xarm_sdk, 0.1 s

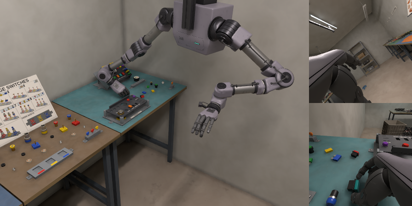R 190 -509 16, -54 -15 -83, -15 99 -8, 20, tips 15 22 125, 23 70 126, 5 44 74, -11 40 66, -27 38 59. L 378 374 228, 60 22 -77, -72 -26 -64, 96, tips 15 12 123, 26 -105 124, 5 -106 125, -16 -106 122, -40 -102 103. Base. Camera 1211 1053 981, -56 -67 -49, -77 64 1
right.set_servo_cartesian([190.5, -509.4, 15.7, -174.6, -33.7, -174.1])
right.set_gripper_position(179)
right.move_thumb(15.2, 21.8, 124.7)
right.move_index(22.6, 70.3, 125.9)
right.move_middle(5.0, 43.5, 73.9)
right.move_ring(-11.3, 40.2, 65.7)
right.move_little(-27.1, 37.8, 59.3)
left.set_servo_cartesian([378.5, 373.9, 227.7, -140.0, 0.0, -70.2])
left.set_gripper_position(850)
left.move_thumb(15.0, 12.0, 123.1)
left.move_index(25.9, -105.5, 124.4)
left.move_middle(5.0, -106.2, 125.3)
left.move_ring(-16.1, -106.3, 121.7)
left.move_little(-39.7, -102.0, 103.2)
base.move(0.0, 0.0, 0.0)

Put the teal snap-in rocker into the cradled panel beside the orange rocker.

right.set_servo_cartesian([190.5, -509.5, 11.7, -174.5, -33.6, -174.1])
right.set_gripper_position(113)
right.move_thumb(15.2, 27.8, 124.7)
right.move_index(22.6, 65.3, 125.9)
right.move_middle(5.0, 43.5, 74.0)
right.move_ring(-11.5, 40.1, 65.7)
right.move_little(-27.2, 38.1, 59.0)
left.set_servo_cartesian([378.4, 373.4, 227.4, -140.0, -0.1, -70.2])
base.move(0.1, -0.2, 0.0)
